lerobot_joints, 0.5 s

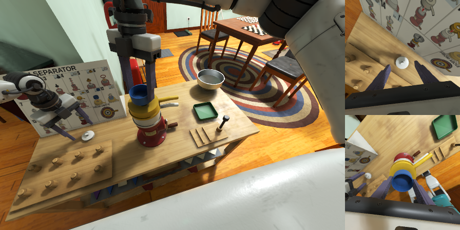R joints 111 11 -95 75 -60 92 -75, 456 4 266, -13 11 -99, -66 -75 0, 71. L joints 96 47 -112 81 -83 73 -99, 529 321 54, 0 0 -100, 75 -66 0, 85. Torso joints 268. Base. Head -15 52. Camera 143 -20 521, 60 -16 -78, -26 -96 0
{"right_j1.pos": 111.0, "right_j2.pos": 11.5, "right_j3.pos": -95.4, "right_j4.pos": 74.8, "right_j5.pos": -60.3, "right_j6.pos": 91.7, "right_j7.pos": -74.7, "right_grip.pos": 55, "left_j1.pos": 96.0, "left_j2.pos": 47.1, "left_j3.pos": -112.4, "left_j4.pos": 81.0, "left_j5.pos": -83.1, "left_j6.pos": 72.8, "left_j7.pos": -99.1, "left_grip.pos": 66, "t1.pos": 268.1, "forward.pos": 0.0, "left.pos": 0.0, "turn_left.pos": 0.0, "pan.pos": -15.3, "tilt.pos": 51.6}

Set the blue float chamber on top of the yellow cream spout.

{"right_j1.pos": 109.4, "right_j2.pos": 11.9, "right_j3.pos": -96.2, "right_j4.pos": 76.3, "right_j5.pos": -61.6, "right_j6.pos": 89.9, "right_j7.pos": -74.4, "right_grip.pos": 49, "left_j1.pos": 91.9, "left_j2.pos": 46.3, "left_j3.pos": -113.0, "left_j4.pos": 80.0, "left_j5.pos": -84.8, "left_j6.pos": 68.9, "left_j7.pos": -98.9, "left_grip.pos": 34, "t1.pos": 268.1, "forward.pos": -0.1, "left.pos": 0.0, "turn_left.pos": 0.0, "pan.pos": -15.3, "tilt.pos": 51.6}
